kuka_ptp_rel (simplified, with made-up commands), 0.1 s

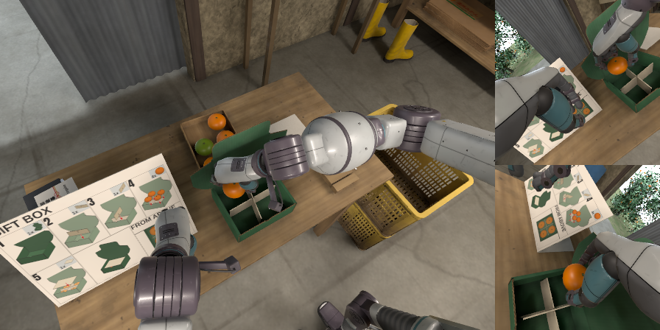R joints 65 23 -66 113 29 -84 35, 614 96 171, 8 -12 -99, 81 59 -1, 39, tips 22 17 153, 22 98 155, 9 55 79. L joints 28 58 -11 130 54 -78 20, 554 295 241, 1 -1 -100, -93 36 -1, 14, tips 22 -41 153, 30 -75 154, 6 -75 155. Torso joints 536. Base. Camera 353 322 910, 34 -35 -87, -66 -75 5

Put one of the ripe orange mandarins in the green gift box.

R: PTP_REL {A1 -0.37, A2 0.27, A3 -0.25, A4 -0.36, A5 -0.41, A6 0.82, A7 -0.10}
R: GRIP(23.9)
L: PTP_REL {A1 0.08, A2 0.03, A3 0.06, A4 0.05, A5 0.05, A6 -0.03, A7 0.02}
L: GRIP(14.0)
